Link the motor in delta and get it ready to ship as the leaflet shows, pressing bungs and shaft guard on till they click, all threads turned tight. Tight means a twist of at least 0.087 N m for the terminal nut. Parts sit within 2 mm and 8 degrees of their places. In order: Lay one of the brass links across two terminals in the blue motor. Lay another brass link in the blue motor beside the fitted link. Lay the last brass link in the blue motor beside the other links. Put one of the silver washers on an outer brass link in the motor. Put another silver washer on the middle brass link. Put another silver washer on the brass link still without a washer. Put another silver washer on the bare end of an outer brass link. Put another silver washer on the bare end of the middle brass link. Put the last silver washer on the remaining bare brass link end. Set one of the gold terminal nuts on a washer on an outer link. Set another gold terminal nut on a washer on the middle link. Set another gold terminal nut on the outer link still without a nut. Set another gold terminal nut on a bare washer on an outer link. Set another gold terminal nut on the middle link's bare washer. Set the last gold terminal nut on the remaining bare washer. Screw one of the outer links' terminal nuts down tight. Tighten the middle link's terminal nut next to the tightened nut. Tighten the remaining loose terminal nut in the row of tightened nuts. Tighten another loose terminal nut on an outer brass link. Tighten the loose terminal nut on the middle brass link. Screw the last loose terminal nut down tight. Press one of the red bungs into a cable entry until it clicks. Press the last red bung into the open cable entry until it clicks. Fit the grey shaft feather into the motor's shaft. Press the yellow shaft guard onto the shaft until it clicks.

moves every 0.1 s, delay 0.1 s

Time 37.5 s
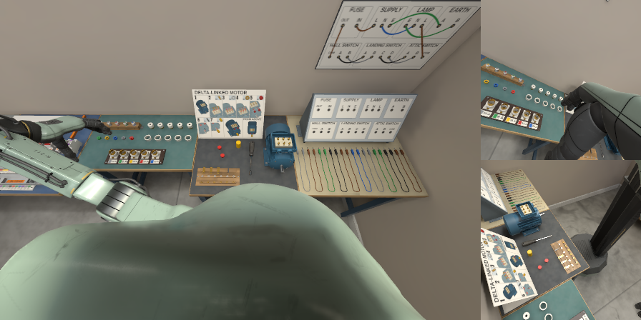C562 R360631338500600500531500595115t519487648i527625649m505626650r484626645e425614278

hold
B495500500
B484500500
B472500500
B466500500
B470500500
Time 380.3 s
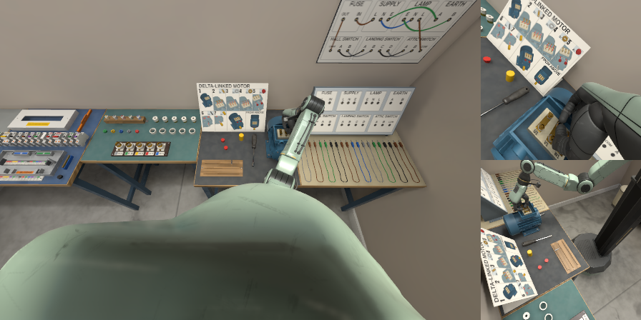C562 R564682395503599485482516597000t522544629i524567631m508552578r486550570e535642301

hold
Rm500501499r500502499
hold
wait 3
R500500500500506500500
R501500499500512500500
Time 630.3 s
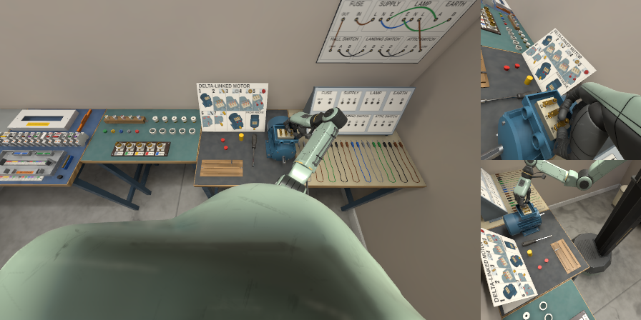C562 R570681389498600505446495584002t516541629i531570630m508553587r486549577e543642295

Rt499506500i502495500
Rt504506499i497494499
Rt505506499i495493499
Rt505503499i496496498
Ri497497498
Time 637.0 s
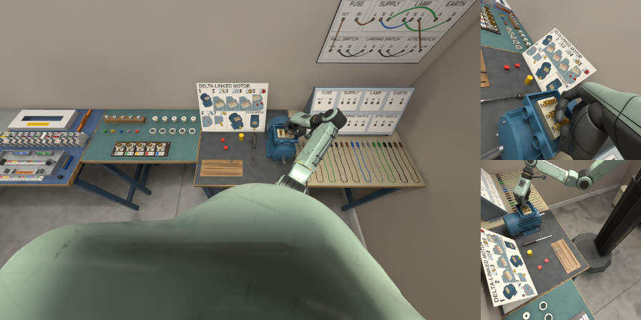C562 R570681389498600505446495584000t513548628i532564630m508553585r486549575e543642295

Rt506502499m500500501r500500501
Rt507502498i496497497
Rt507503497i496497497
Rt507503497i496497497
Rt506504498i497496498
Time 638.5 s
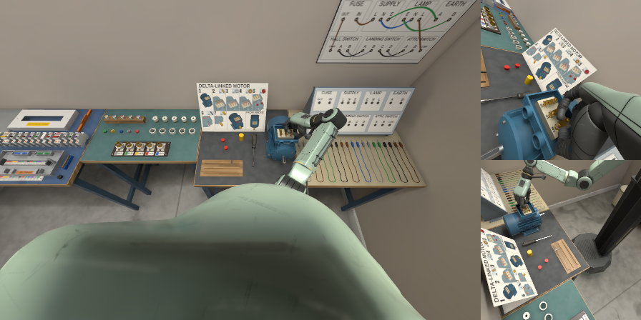C562 R570681389498600505446495584000t513542629i533569631m508553586r486549577e543642295

Rt504506499i497494499
Rt506506499i496494499
Rt505503500i497496499
Ri497497498
Rt506502498
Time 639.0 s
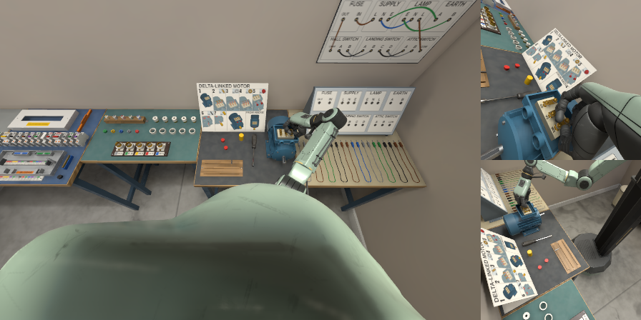C562 R571681389498600505446495584000t513548629i532564631m508553586r486549577e543642295

Rt507502498i497497497
Rt507502498i496497497
Rt507503498i495497497
Rt507504497
Ri498496498
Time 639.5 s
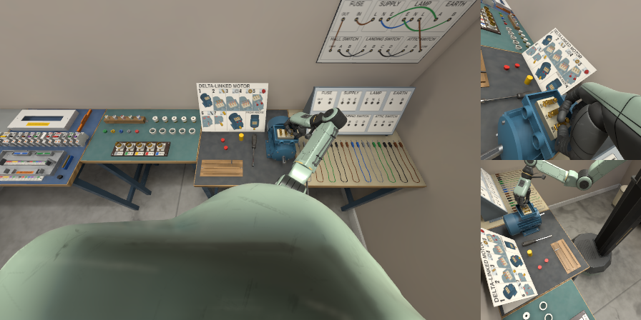C562 R571681389498600505446495584000t518545629i528567631m508553586r486549577e543642295

Rt505505498
Rt502498500i499502500
Rt502495499i499505499
Rt500495499
Rt496497500i504503500
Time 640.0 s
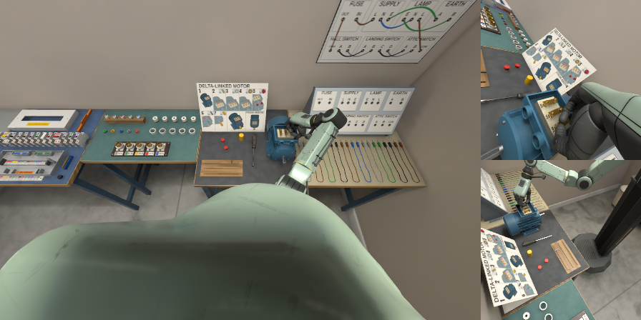C562 R570681389498600505446495584000t523542629i524569630m508553586r486549577e543642295

Rt491501500i508499500
Rt489505500i510496500
Rt492506500i507495500
Rt497506500i502494500
Rt503506499i498494499
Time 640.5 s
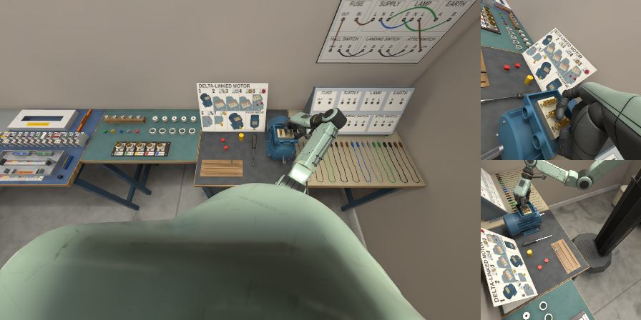C562 R570681389498600505446495584000t512543628i535568630m508553586r486549577e543642295

Rt505506499i495493498
Rt505504499
Ri497497498
Rt505503499i497497498
Rt506503498
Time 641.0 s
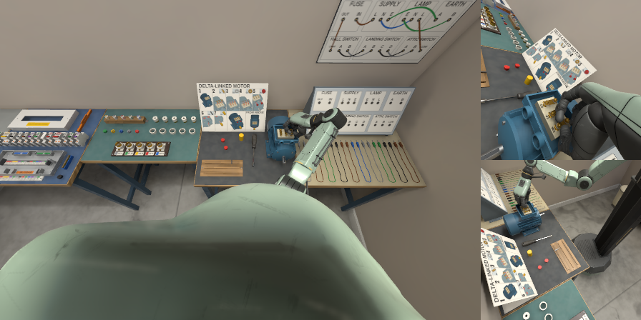C562 R571681389498600505446495584000t513547629i532564631m508553586r486549577e543642295

Rt507502498i496497497
Rt507503498i496497497
Rt507503497i496497497
Rt506504498
Rt506504498i499496498
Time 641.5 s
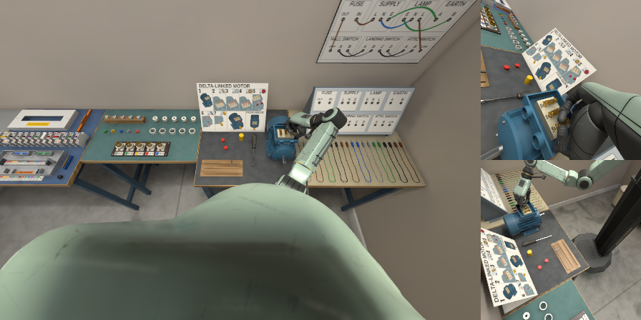C562 R571681389498600505446495584000t519544629i527567631m508553586r486549577e543642295

Rt503499500i499501500
Rt502496500i499504500
Rt501495500i499505500
Rt497496500i501504500
R500500500t493500500i506500500
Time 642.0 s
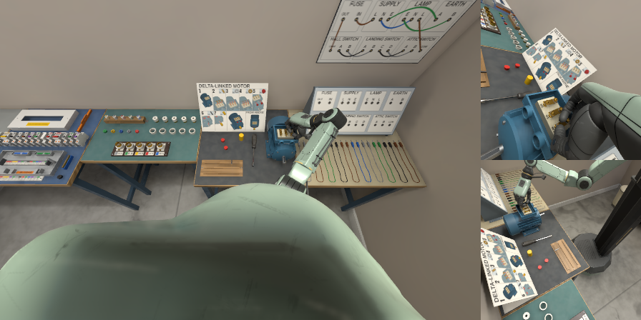C562 R570681389498600505446495584002t524541629i525570630m508553586r486549577e543642295

Rt489504500i509497500
Rt490506500i509495500
Rt494506499i504495499
Rt500506499i499494499
Rt505506498i496494498
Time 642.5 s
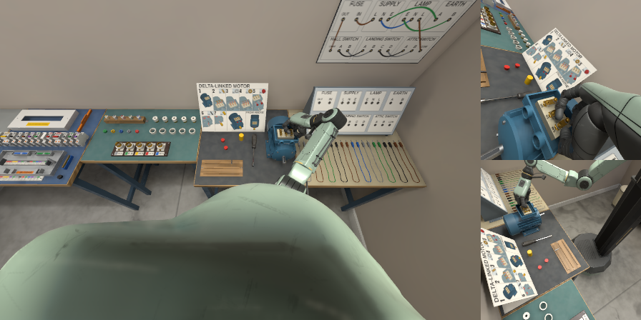C562 R570681389498600505446495584000t511545629i535567630m508553586r486549577e543642295

Rt506506499i496494499
Rt505503500i497497499
hold
Rt506502498i497497497
Rt507502498i497497497
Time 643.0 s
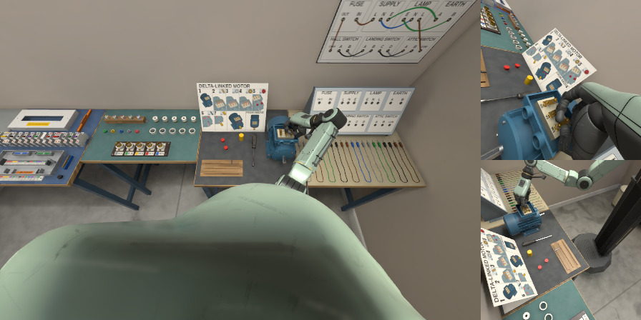C562 R571681389498600505446495584000t513547629i532565631m508553586r486549577e543642295

Rt508502498i496497497
Ri496497497
Rt506504497i496497497
Rt506504498i498496498
hold
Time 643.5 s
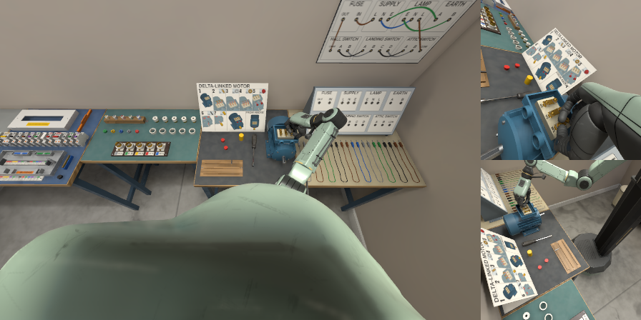C562 R571681389498600505446495584000t520545629i526567631m508553586r486549577e543642295

Rt502497500i499502500
Rt501495500i499505500
Rt499495500i500505500
Rt495498500i504502500
Rt491502500i509498500
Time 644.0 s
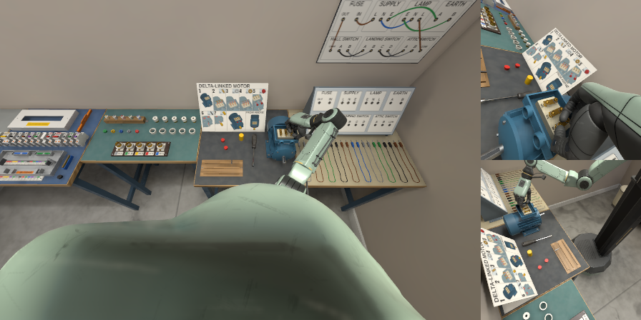C562 R570681389498600505446495584003t523540629i524571630m508553586r486549577e543642295

Rt489505500i510495500
Rt492506499i506495499
Rt498506499i501495499
Rt504506499i497494499
Rt506506499i496494499
